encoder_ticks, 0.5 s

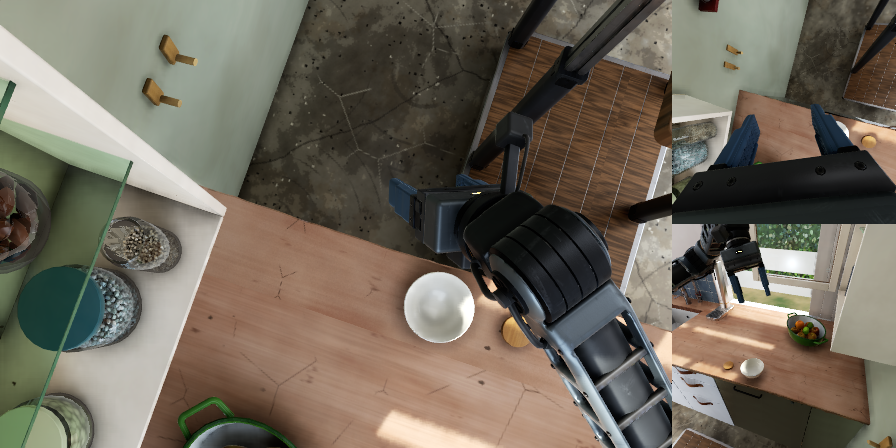R joints 11 102 56 104 67 90 34, 478 -468 1435, -29 -38 -88, -41 88 -25, 67. Torso joints 467. Camera 619 -524 2129, -11 -4 -99, -32 95 -1
2174,3205,2690,3230,2811,3071,2434,67,467

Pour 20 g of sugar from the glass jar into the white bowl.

2127,3039,2707,3242,2977,2830,2323,67,466
